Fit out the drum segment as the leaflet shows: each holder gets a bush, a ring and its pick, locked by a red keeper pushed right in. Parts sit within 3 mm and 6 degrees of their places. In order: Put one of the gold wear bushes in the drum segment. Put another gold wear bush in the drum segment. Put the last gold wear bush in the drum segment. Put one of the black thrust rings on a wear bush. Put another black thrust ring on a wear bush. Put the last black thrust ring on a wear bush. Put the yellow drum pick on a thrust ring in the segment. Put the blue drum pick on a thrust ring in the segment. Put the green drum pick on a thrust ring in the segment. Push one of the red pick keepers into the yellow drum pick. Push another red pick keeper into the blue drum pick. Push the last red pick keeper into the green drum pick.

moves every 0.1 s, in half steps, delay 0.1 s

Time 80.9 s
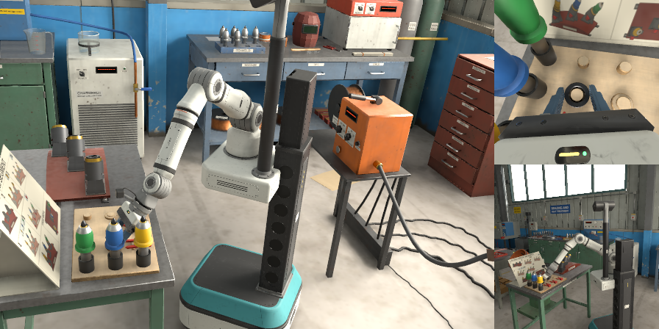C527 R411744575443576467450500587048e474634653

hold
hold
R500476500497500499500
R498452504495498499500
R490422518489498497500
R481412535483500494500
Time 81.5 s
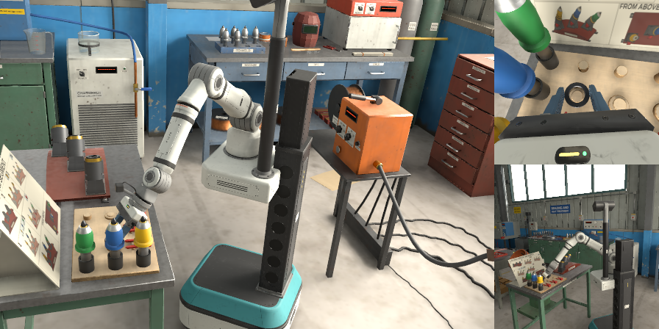C527 R411738576444575465449503586048e475631655

R470412555480504491500
R461424572482506490500
R455438585485508490500
R452448591488510491500
R451456594488512491500
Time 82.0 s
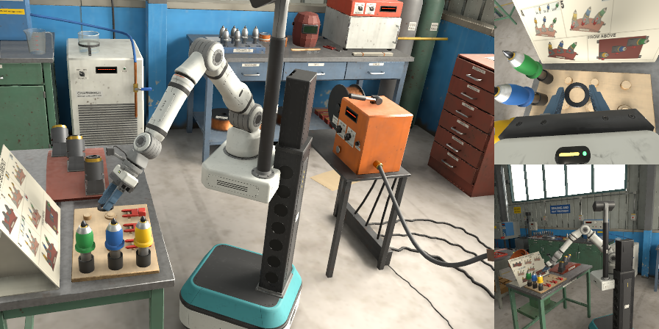C527 R401718592448573456454520587048e474614672

R450460595488512491500
R449466598488512491500
R449468598489514490500
R447470599488514491500
R447470599488514491500
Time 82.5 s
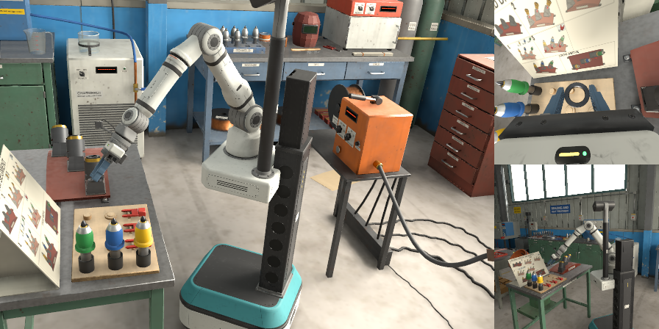C527 R388708617449573454466533588048e471605689

R447470599489514493500
R448472601490516492500
R445474600490516492500
R445476600489516493500
R445476600489516493500
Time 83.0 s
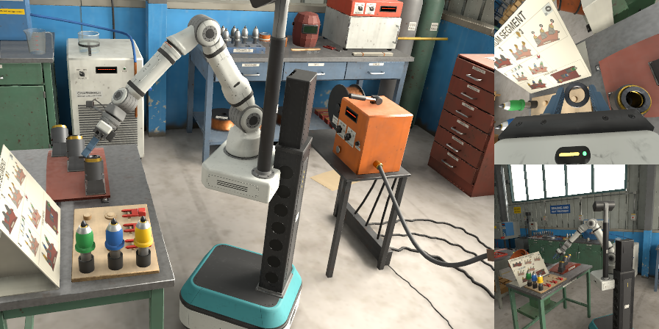C527 R374701643449572453481544588048e469601703

R446478602489514493500
R446482602490514492500
R446486602490514492500
R444486601490514492500
R445490603491514493500
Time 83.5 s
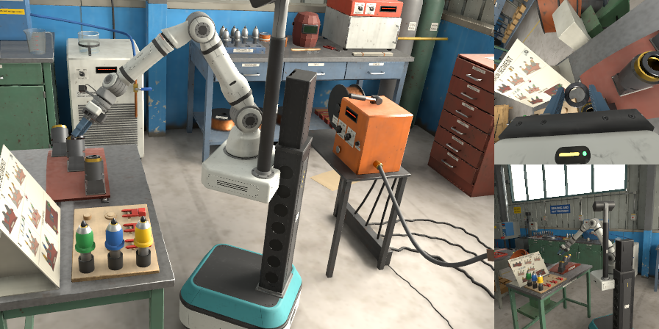C527 R359696669448571452495553585048e465601715

R445494603493514492500
R446498602493514492500
R445500603492512491500
R445506603492512491500
R445512603495512491500
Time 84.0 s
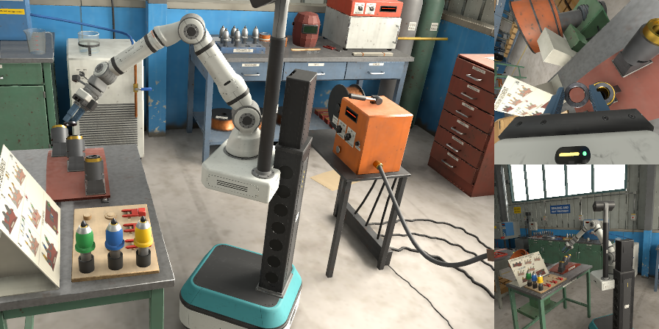C527 R345696696448572453509559580048e456605725

R448518601495510491500
R447524599496510489500
R449532598496510489500
R450540595497508490500
R453546589497508490500
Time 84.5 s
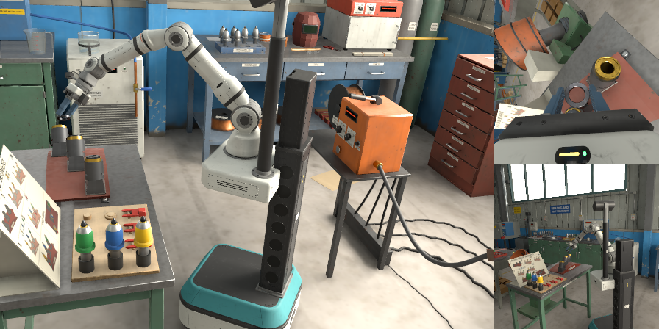C527 R331702721451575455522561576047e444616736

R458550574498506492500
R466552553499506494500
R480544526500504496500
R492534502
R499518494
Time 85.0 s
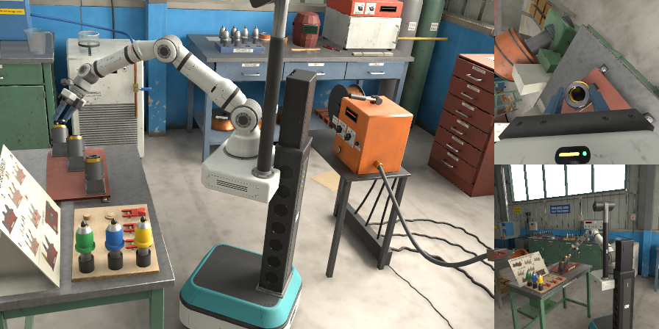C527 R322715736455577455530560574047e433631745

hold
hold
hold
R500498500
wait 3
R501502497
R499504494
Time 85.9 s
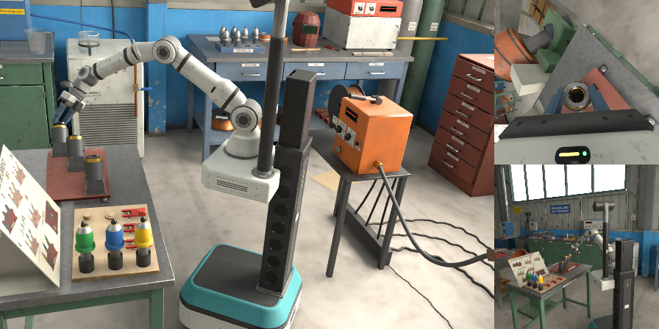C527 R322716735454577456529560574047e432632745

R500506493
R500506493
R503506493
R503506493
hold
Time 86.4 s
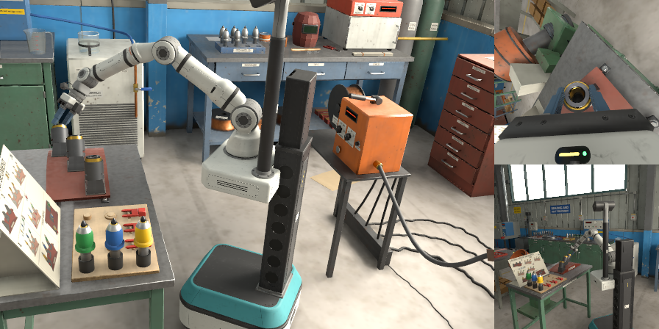C527 R322718733454577456529560574047e432633744

R503506493
hold
hold
R502502496499500498522
R502500499
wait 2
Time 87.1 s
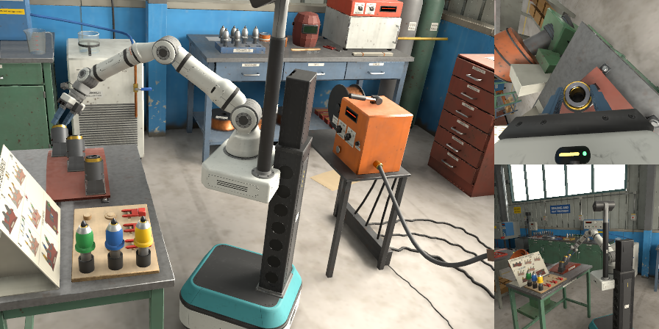C527 R322717733454577456530560574056e432632744

R501502502
hold
hold
hold
R503480512501500502500
R511462519500502504500
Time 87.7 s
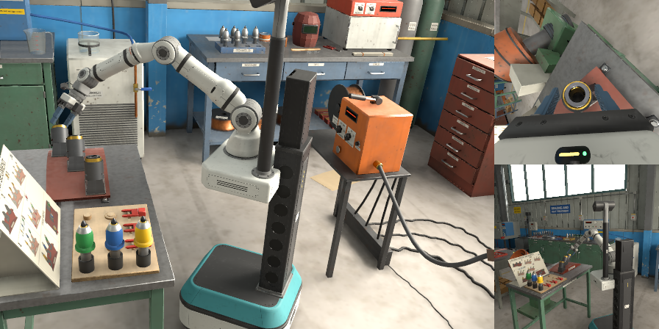C527 R322718733454577456530560574069e432632744

R536454495501500506500
R563462458
R577468431502498503500
R581476421502496503500
R579480418503494505500
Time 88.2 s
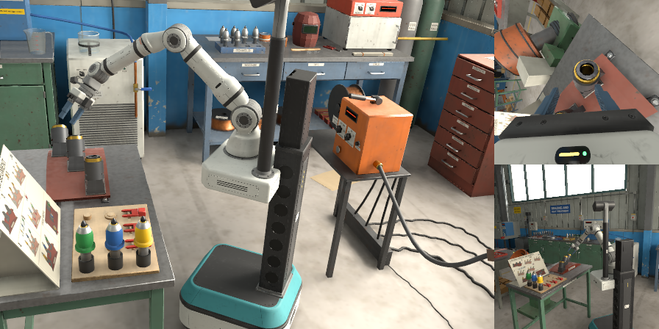C527 R335708726451575456527561575069e442619740

R578484416505492504500
R577486415508492505500
R576488413508490505500
R575492411508488505500
R572494410508488505500
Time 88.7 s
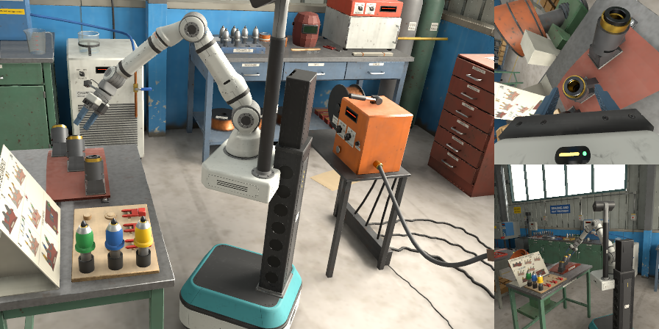C527 R355704704450575457518558579069e457605730

R571496409509488507500
R570496407509486507500
R570498407510484508500
R570498407511482507500
R569500405511482507500
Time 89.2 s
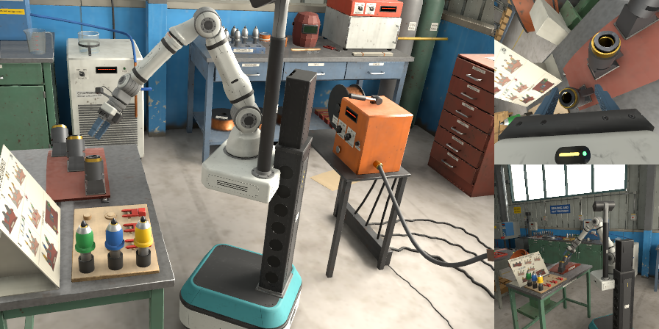C527 R374703680450575457505552585069e470598720

R567500405510482508500
R565502406510480508500
R565502406511480507500
R567504405512480509500
R566504403512478509500
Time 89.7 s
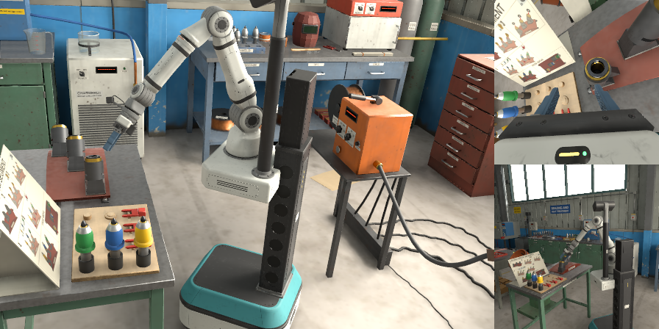C527 R391704656452576457487542590069e479595712

R564504404512478509500
R563504402511478510500
R563506402511478510500
R563506402511480510500
R561506403511480510500
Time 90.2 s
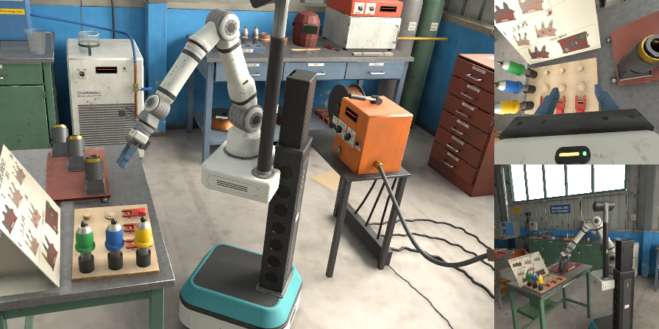C527 R408705631453577456466530589069e485595703

R561506403510480508500
R560506401510480508500
R560508401511482510500
R559508400511484510500
R559508400508484509500
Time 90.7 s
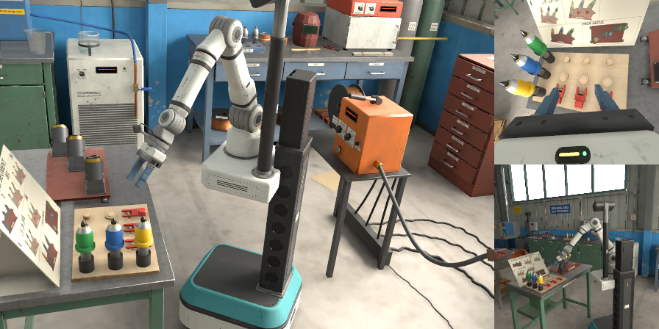C527 R424707605453577456449518584069e488598690

R560508401508484509500
R560508401508484509500
R559508400508486509500
R554508403507488508500
R544512413507492508500
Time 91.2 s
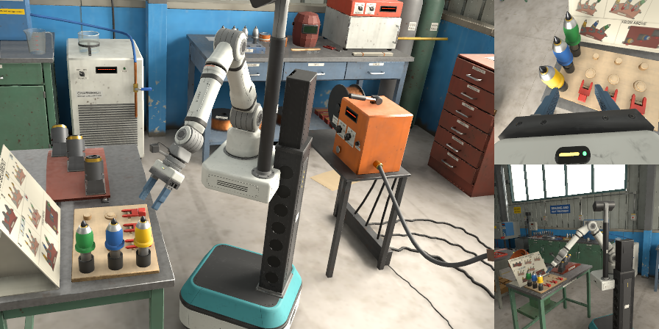C527 R440710580453576456438506578069e493605675

R530516426504494507500
R514520445503498505500
R499518468504500502500
R495510487
hold
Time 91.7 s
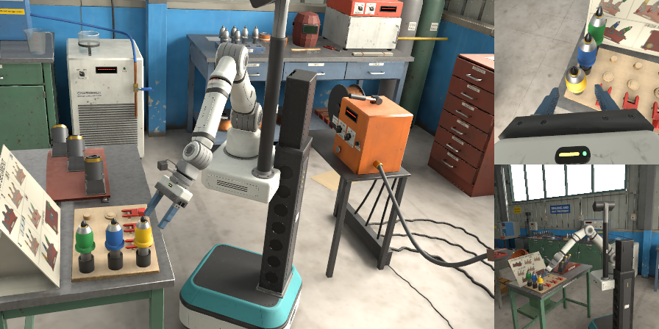C527 R445714565450576458435500576069e495614663

R500500500
R500500500
hold
hold
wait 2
R489512490500500500496
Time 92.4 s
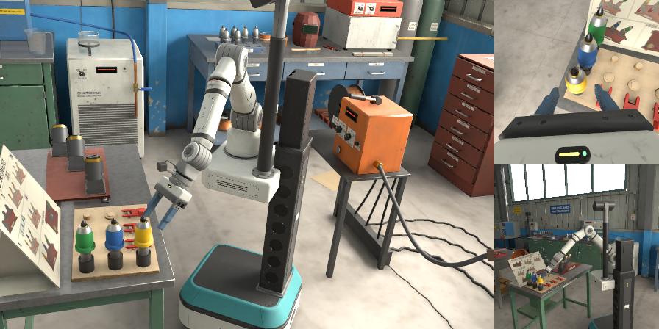C527 R445714565450576458435500576069e495614662

R478526483
R471538475
R470538473
R475532478
R479524484
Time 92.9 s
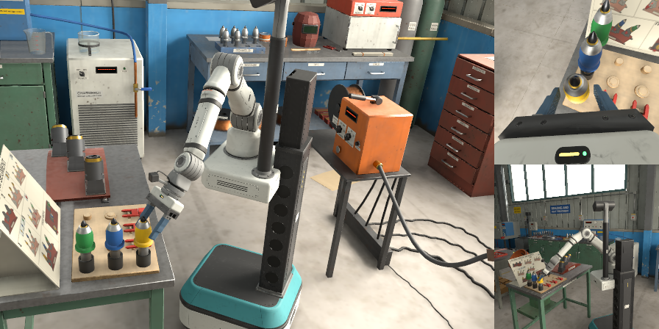C527 R439722560451576458435500576065e491621657

R489512493
hold
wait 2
R500500500500500500467
hold
hold
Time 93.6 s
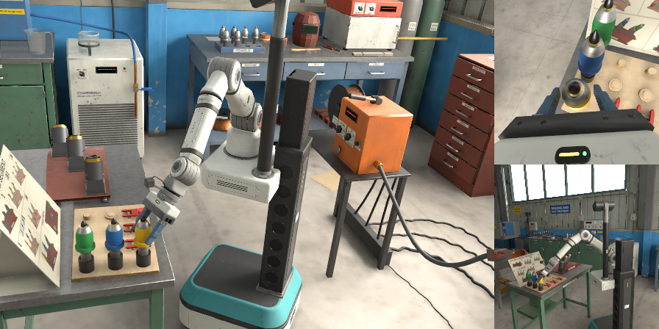C527 R437724558451576458435500576065e489624654

hold
hold
R500498500
hold
hold
R500476500
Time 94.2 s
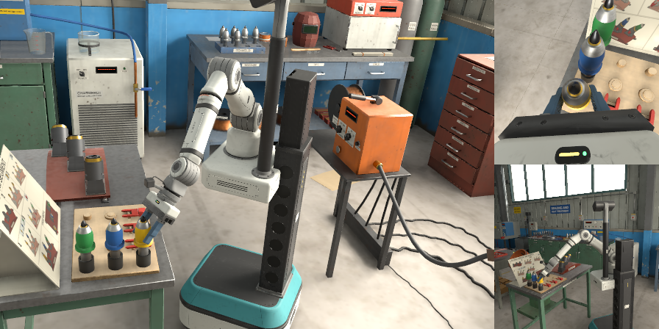C527 R437724558451576458435500576048e489624654

R500454500
R499424498
R501404506495500503500
R492402521489496504500
R477408544485494506500
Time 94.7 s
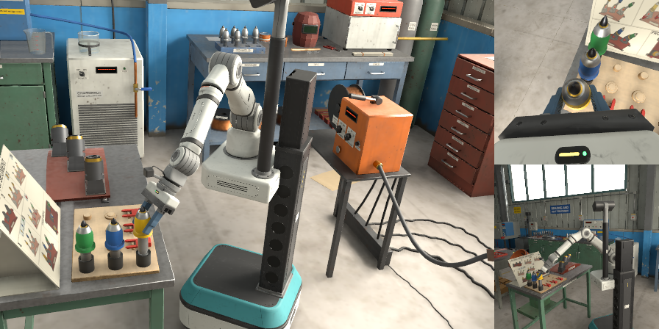C527 R437713558451576458435500576048e491619658

R460426570487496505500
R452444587490500503500
R448458596491502501500
R446460597491502501500
R447462599493502500500
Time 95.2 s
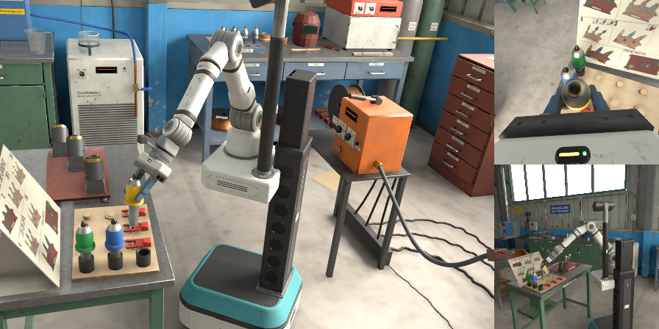C527 R427698575450570449433506574048e489605676

R447464599493504500500
R447466599492506498500
R447468599492506498500
R447468599492506498500
R446470597493506500500
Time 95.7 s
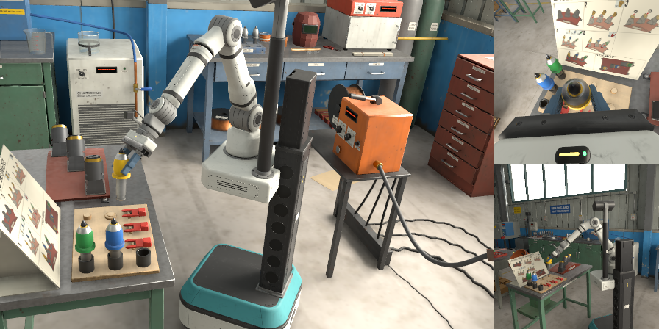C527 R412691600449568446436513576048e488597693

R449472593493506500500
R452474587495506499500
R454476588495506496500
R450478592494508494500
R445480600496510493500
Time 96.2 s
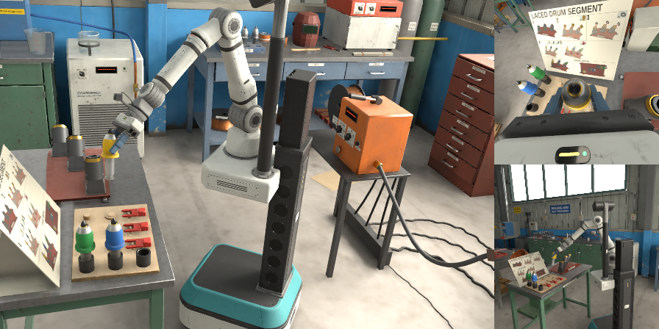C527 R399686624448565445440518578048e487594706

R444480601497510495500
R446482602497510495500
R446484602495510496500
R444486601497510495500
R444490601497508495500
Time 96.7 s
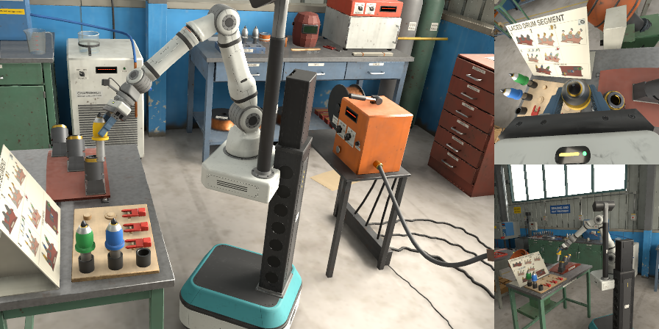C527 R384683650448567447448524582048e485593714

R450498592500508496500
R458506578500508496500
R472512551
R486518527499504498500
R496514509
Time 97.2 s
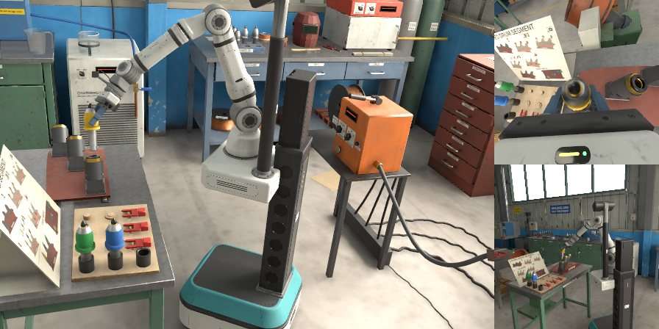C527 R372686671449570450455527585048e478594719

hold
hold
hold
hold
hold
R505490501
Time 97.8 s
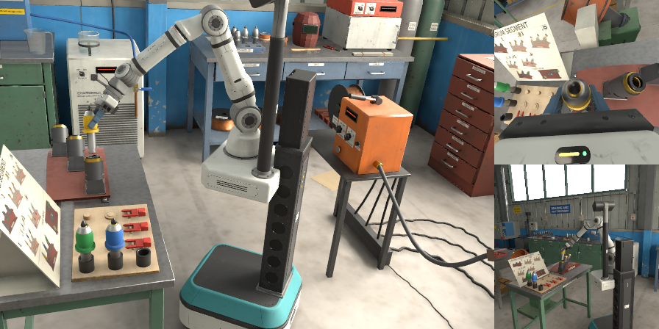C527 R371688672448570451456527585048e476595719

hold
hold
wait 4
R503500498
R505508497
R505512497498500501500
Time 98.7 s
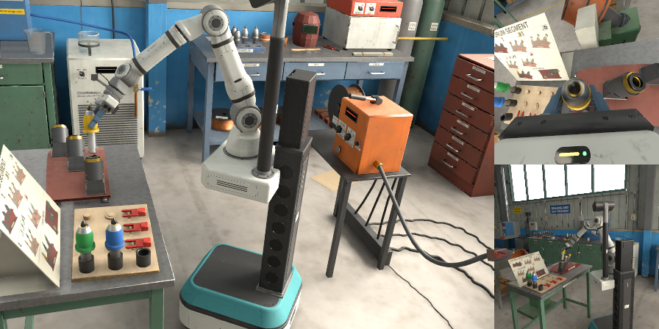C527 R371689672448570451456527585048e476595719

R505508497
R505506497
R505508497
R505512497
R507518496
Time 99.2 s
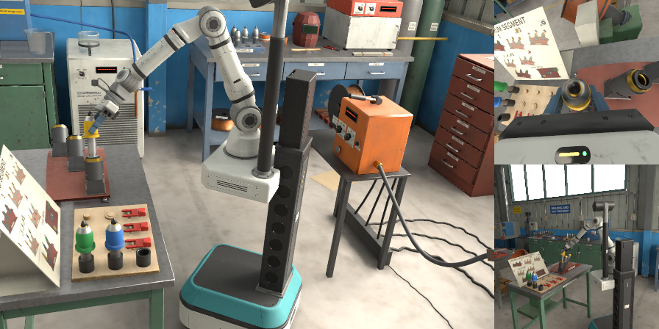C527 R371693670448570451456527585048e474596718

R508524493
R507528491
R507530491
R507530491
R507528491
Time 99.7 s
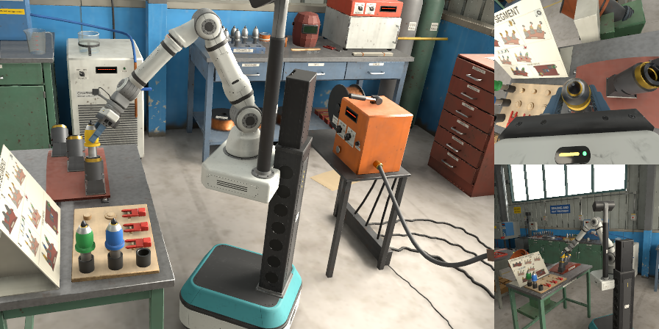C527 R372702668448570451456527585048e470598716

R507526491
R508522493
R507514496
R504504500
hold
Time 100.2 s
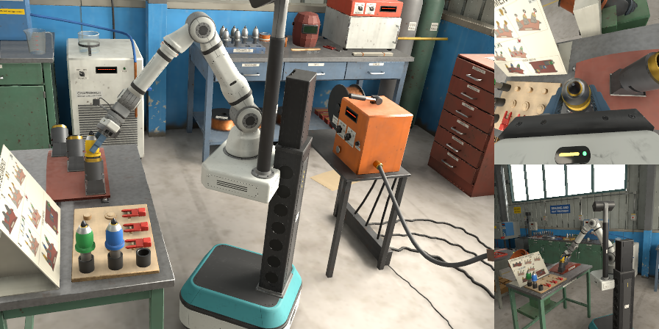C527 R373710666448570451456527585048e465601713

hold
R503500501500500500522
R503498501
hold
hold
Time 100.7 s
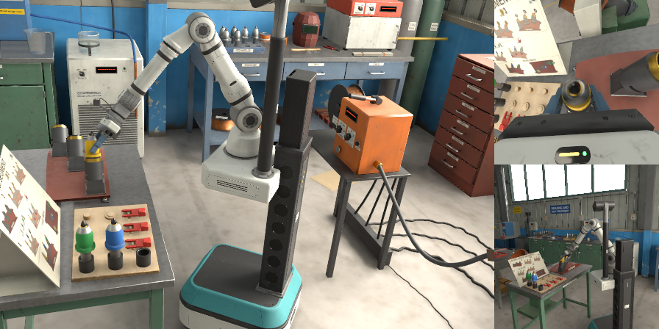C527 R373710666448569450455527585053e465601713

hold
hold
R500500500
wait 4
R500500500
hold
hold
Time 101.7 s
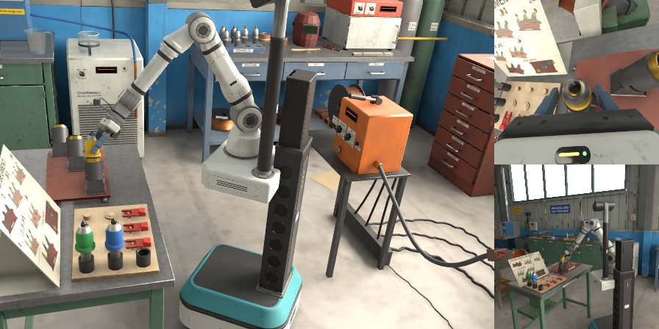C527 R373710666448569450456527585070e465601713

hold
R514488512
R532474523
R556458520504502500500
R571456502508504502500
R573470462511500503500
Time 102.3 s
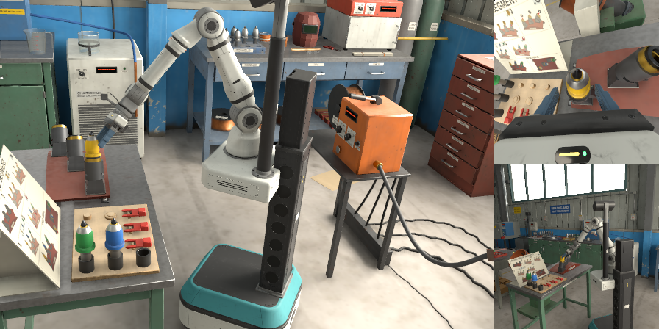C527 R381704669447570452456526586070e472597716

R564490424512494500500
R552504399512490500500
R547508391510490501500
R545510392508488502500
R542512391508488502500
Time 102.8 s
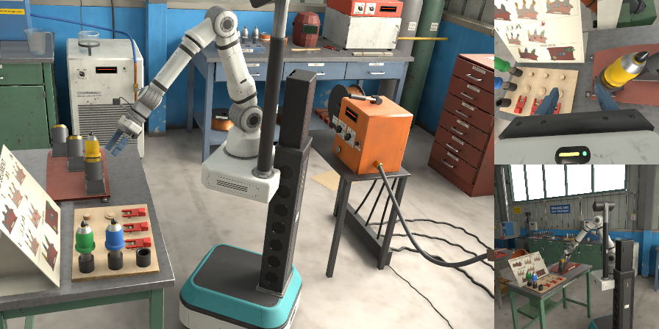C527 R396702648448574456451517586070e483594710

R541512392508488502500
R541510392508490502500
R541510392507492503500
R541512392507492503500
R540510390505492504500
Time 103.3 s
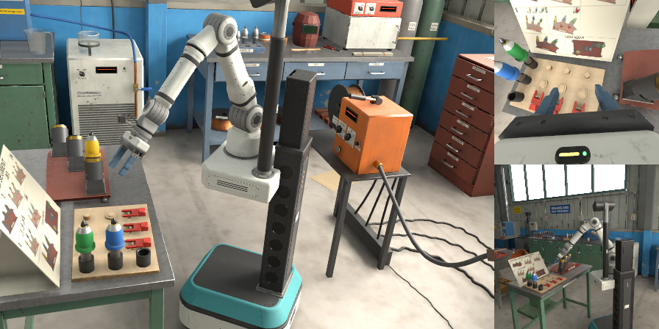C527 R407705620451576458444509582070e483597697

R540510390505494504500
R541510392505496504500
R541510392503496505500
R540508390500496504500
R538508391500498504500
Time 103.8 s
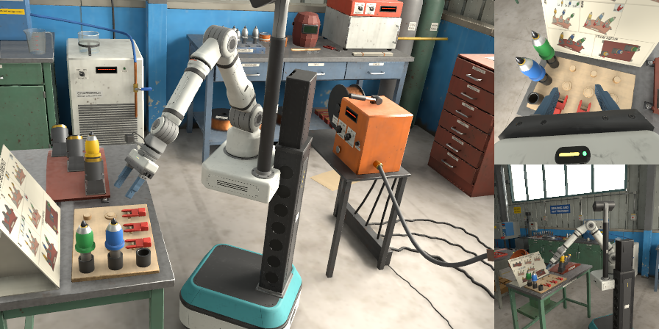C527 R418708592450576459440503580070e484604680

R538510391500500504500
R537510394500500504500
R528514406500502504500
R516516421499504503500
R502518445498504501500
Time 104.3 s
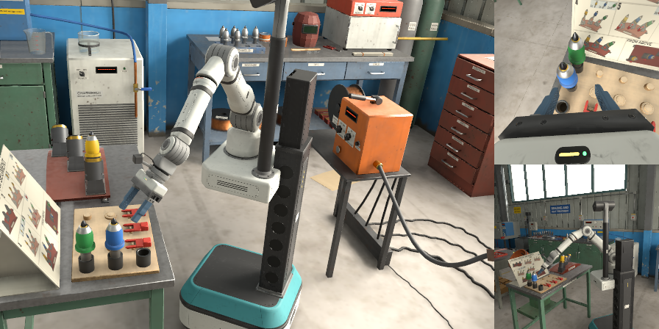C527 R427711566446574460440500580070e487616663

R494518466498504501500
R492510486
hold
hold
hold
